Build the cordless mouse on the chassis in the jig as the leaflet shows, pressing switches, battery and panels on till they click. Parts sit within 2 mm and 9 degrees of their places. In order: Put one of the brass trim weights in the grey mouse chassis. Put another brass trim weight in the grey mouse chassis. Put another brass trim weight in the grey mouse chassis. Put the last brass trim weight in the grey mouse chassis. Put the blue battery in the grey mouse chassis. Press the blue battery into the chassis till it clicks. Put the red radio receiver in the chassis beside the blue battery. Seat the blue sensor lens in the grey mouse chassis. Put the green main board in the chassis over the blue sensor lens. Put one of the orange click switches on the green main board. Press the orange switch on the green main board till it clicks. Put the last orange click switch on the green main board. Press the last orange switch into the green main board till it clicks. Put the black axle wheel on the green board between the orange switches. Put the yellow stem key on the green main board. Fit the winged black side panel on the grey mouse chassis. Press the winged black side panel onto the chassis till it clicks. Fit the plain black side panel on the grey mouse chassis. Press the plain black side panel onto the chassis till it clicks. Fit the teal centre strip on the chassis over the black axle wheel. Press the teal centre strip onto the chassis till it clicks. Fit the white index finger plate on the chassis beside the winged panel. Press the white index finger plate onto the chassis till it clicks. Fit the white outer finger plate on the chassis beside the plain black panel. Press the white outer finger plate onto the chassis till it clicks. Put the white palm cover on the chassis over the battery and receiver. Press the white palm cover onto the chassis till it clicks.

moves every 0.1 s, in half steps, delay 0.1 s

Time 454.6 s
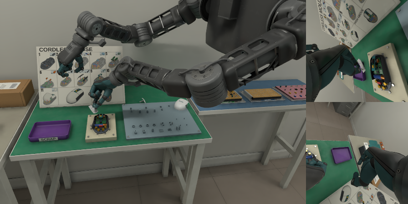C530 R421593465488594531430514430017t517525606i517570608m506543574r490541566e488567542 L444620452459578453569493428000t515461625i516446626m506456570r490460563e540562390

L614508523491520504500e531518451
L621516525491520504500e532520457
L620524524489520502500e530522467
L615542524488522504500e531526477
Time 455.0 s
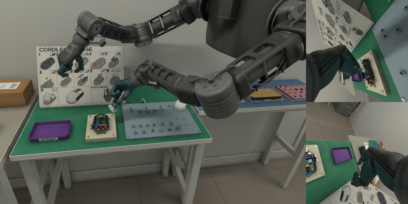C530 R421593465488594530430514430017t517525606i517570608m506543574r490541566e488567542 L467621457450574455559490420000t515461625i516446626m506456570r490460563e546566381

L602556522488522504500e529530488
L571564515492514502500e524530499
L536558506496506500500
L511536502
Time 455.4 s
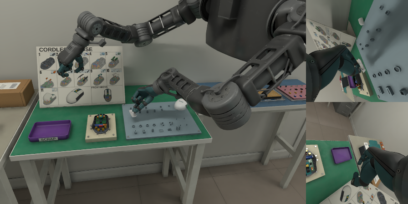C530 R421593465488594531430514430017t517525606i517570608m506543574r490541566e488567542 L487631461442569457548485413000t515461625i516446626m506456570r490460563e551571377

L502514501
hold
hold
L500502500
L497506501
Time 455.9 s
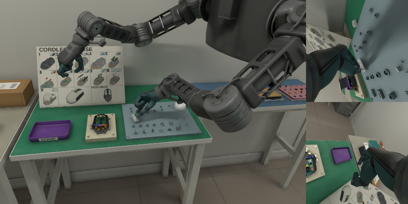C530 R421593465488594531430514430017t517525606i517570608m506543574r490541566e488567542 L488636461443569456547484413000t515461625i516446626m506456570r490460563e553573378

L499510502
L500510500t500496499
L500508500
L498506499
